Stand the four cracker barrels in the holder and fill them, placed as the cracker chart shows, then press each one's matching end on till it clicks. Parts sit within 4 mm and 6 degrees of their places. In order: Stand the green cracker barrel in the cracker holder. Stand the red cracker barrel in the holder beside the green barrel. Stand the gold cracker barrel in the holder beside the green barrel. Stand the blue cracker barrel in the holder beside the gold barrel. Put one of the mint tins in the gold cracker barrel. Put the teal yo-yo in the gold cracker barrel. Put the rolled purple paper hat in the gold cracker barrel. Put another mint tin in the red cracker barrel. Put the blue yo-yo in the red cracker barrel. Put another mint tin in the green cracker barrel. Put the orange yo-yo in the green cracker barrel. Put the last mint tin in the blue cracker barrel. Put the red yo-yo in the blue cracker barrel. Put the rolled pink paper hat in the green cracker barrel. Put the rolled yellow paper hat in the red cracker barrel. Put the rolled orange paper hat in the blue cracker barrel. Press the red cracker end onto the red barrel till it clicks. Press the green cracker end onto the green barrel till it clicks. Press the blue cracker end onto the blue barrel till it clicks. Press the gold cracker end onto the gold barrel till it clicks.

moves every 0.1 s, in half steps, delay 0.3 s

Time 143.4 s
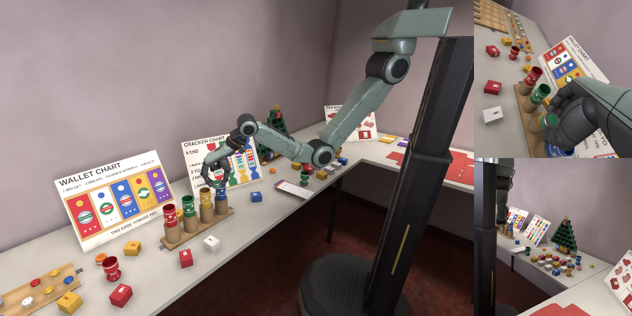C524 R471623464501600500401501510031t519532648i531582650m508582650r487552568e576598483

R434516485501508504500
R442526485501506504500
R464532491499504504500
R485532497
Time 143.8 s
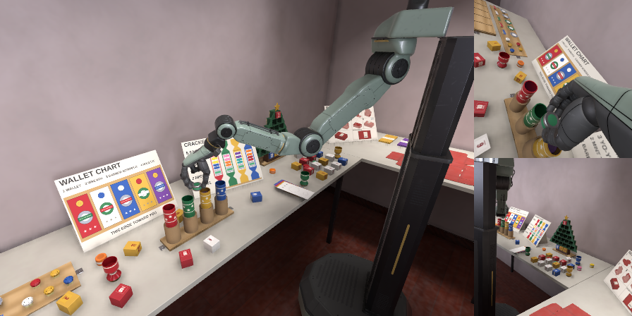C524 R453624459502600500402502517031t519532648i531582650m508582650r487552568e563584479

R496522501
hold
hold
R502502500
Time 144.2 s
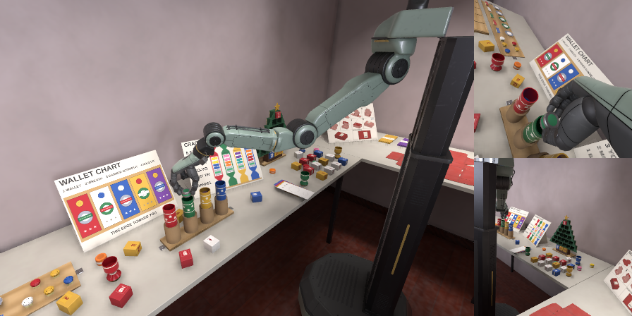C524 R446630457501600500402501520031t519532648i531582650m508582650r487552568e560579478

hold
R502500502
R503500504
R503506504
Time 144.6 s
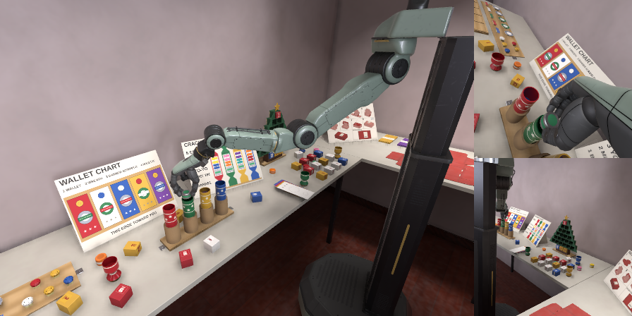C524 R446631458500600500402500520031t519532648i531582650m508582650r487552568e560580478

R500512502
R500516500
R500516500
R500510500
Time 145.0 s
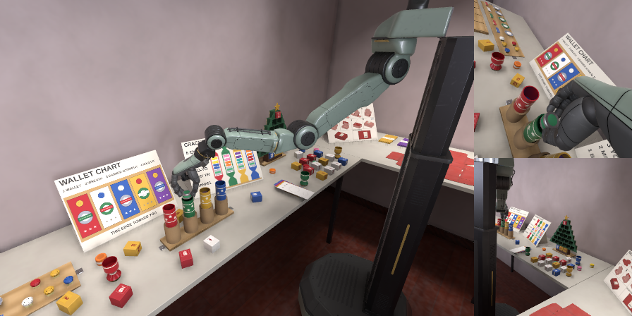C524 R447632458500600500402500520031t519532648i531582650m508582650r487552568e560581478

hold
hold
Rt500505499i500497499m500497499
Rt500501500i500499500m500499500
